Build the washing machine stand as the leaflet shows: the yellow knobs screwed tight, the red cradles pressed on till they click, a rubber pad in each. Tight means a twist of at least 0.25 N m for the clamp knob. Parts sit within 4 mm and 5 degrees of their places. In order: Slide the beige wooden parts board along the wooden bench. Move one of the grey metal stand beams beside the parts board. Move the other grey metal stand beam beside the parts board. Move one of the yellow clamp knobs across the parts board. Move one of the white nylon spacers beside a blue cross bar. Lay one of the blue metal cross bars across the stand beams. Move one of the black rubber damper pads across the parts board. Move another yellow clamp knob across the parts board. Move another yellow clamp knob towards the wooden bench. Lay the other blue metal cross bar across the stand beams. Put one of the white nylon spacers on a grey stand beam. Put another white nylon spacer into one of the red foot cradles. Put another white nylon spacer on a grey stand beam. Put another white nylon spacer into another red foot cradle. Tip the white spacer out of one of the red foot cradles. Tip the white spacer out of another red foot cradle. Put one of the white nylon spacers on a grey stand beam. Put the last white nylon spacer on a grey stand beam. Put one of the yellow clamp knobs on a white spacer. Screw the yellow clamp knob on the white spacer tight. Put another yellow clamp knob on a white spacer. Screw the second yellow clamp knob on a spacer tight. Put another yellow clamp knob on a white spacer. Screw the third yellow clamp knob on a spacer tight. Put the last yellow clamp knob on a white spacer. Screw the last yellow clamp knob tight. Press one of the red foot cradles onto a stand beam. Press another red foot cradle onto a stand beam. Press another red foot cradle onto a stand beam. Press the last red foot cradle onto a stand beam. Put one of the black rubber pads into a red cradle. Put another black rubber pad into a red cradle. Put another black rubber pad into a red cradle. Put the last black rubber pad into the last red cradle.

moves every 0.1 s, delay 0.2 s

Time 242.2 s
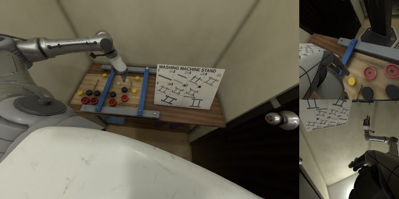C558 R571632212550418528441491580104t509490633i525612635m507613635r489613631e533604137 L453628377479594527424467555042t512489634i517409636m507453580r489456571e380556329

L528473538523490488500
L523473535521489488500
L517474532519488489500
L512475529517488491500
L507477527516486492500
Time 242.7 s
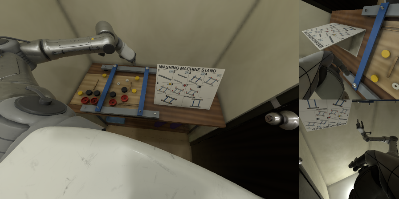C558 R571632212550418528441491580104t509490633i525612635m507613635r489613631e533604137 L468614399488579561410466527042t512489634i517409636m507453580r489456571e381559330

L502480525514485492500
L498483524513483491500
L496487523511481489500
L493493521509478487500
L489501519505476485500
